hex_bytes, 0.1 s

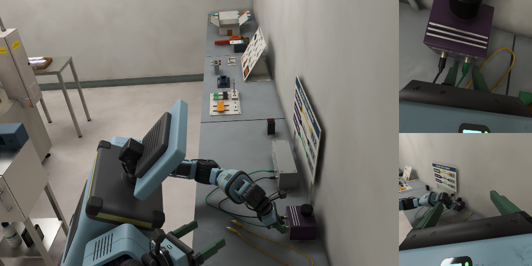R -46 731 597, 79 7 61, 60 -29 -75, 110. L 229 1108 920, 54 84 -3, -4 0 -100, 32. Base. Camera 1163, -5 57 82, 100 9 0

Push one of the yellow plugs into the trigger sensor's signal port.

7C57AA8618787F57D607080D7FD772800800800B61800800800
